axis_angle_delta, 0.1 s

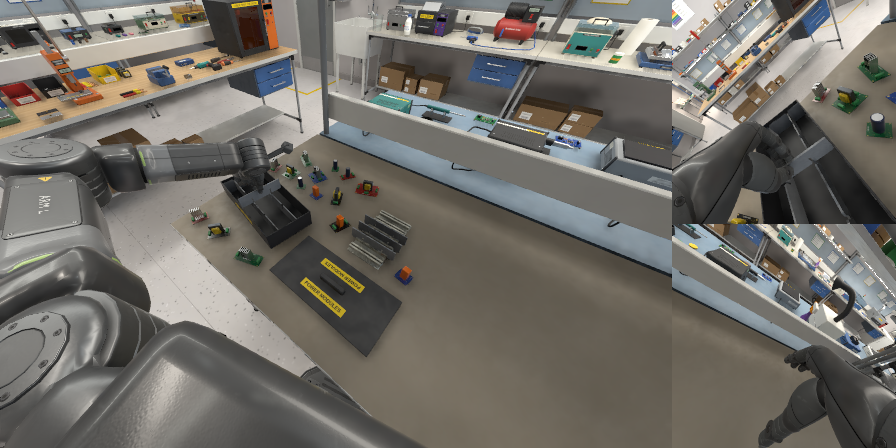R 380 -417 1175, 0 0 -100, 88 -48 0, 96, tips 15 -12 123, 21 106 124, 4 106 125, -13 107 122, -28 104 102. L 484 490 935, 5 6 -100, -47 -88 -8, 0, tips 14 -40 124, 23 -53 125, 7 -53 126, -10 -43 56, -22 -42 51. Base. Head 23 49. Camera 69 31 1420, 59 26 -76, 40 -92 -1

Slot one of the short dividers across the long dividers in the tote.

right position: 0.0 0.0 0.0; rotation: 0.92 0.39 -0.05 0.1
left position: 0.0 0.0 -1.4; rotation: 0.07 0.74 0.67 0.1; thumb: 0.0 -1.6 -0.6; index: -0.2 0.8 -0.3; middle: -0.1 0.8 -0.4; ring: 0.0 0.0 0.0; little: 0.1 0.1 0.1
base: 0.0 0.0 0.0
